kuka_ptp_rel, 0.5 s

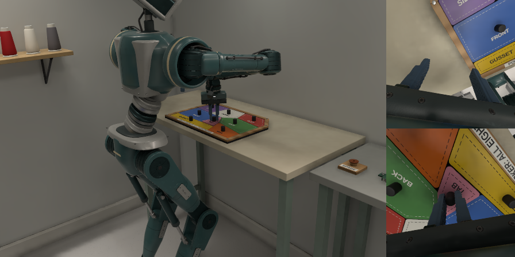R joints 85 21 -106 119 -103 77 46, 315 -30 34, 0 1 -100, -81 59 0, 17. L joints 104 63 -108 129 -88 82 -160, 347 236 127, 0 0 -100, -72 -70 0, 75. Torso joints 389. Base. Camera -720 -1245 575, 56 75 -35, 79 -61 -4

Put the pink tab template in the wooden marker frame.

R: PTP_REL {A1 -0.30, A2 -0.06, A3 -0.25, A4 -0.26, A5 -0.36, A6 -0.21, A7 -0.08}
R: GRIP(10.2)
